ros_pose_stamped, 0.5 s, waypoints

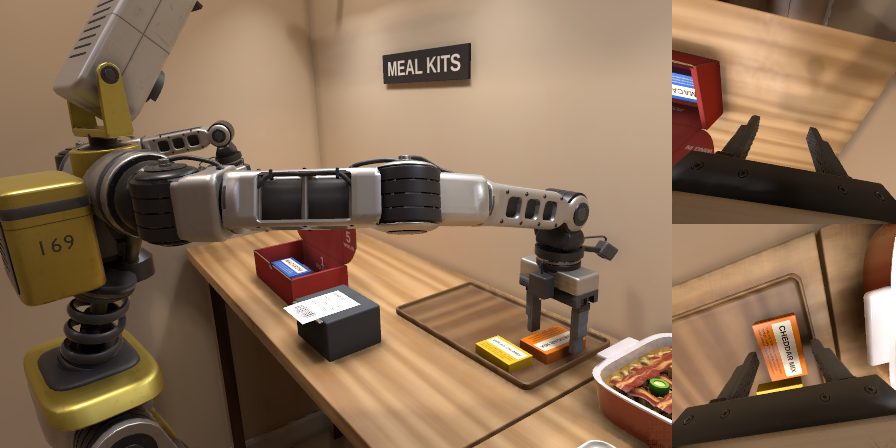R 534 -499 895, 0 0 -100, -26 -97 0, 73. L 445 323 1002, 17 -4 -98, 22 98 0, 66. Base. Camera -172 -828 1311, 60 75 -28, 76 -64 -7
right_pose: {position: {x: 0.5337, y: -0.4993, z: 0.8952}, orientation: {x: 0.992, y: -0.130, z: 0.001, w: 0.001}}
right_gripper: {position: 0.0727}
left_pose: {position: {x: 0.4452, y: 0.3229, z: 1.0016}, orientation: {x: 0.108, y: 0.990, z: -0.011, w: 0.087}}
left_gripper: {position: 0.0656}
base: {forward: 0.0000, left: 0.0000, turn_left: 0.000}

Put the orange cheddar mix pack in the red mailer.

right_pose: {position: {x: 0.5336, y: -0.4983, z: 0.8867}, orientation: {x: 0.991, y: -0.132, z: 0.001, w: 0.001}}
right_gripper: {position: 0.0637}
left_pose: {position: {x: 0.4450, y: 0.3231, z: 1.0017}, orientation: {x: 0.108, y: 0.990, z: -0.012, w: 0.088}}
base: {forward: -0.0001, left: 0.0000, turn_left: 0.000}
